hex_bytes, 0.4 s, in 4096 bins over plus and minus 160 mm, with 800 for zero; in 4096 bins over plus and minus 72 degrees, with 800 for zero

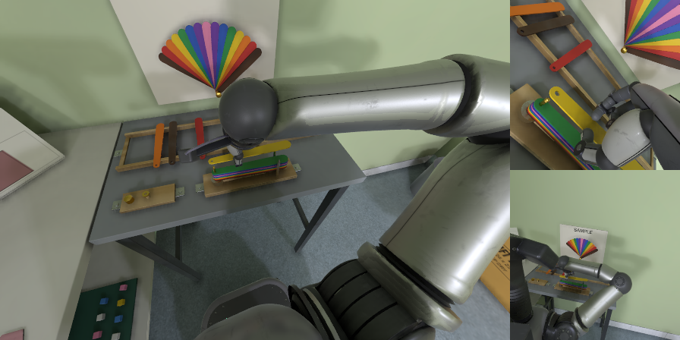R -42 300 271, 0 100 0, -24 0 97, 8, tips 15 25 90, 15 52 92, 6 38 53, -8 35 47. Base. Camera 389, 0 79 61, 100 0 0

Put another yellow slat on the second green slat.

8057FA8E0801828819FFF800800800800800800800800800800800800800800800
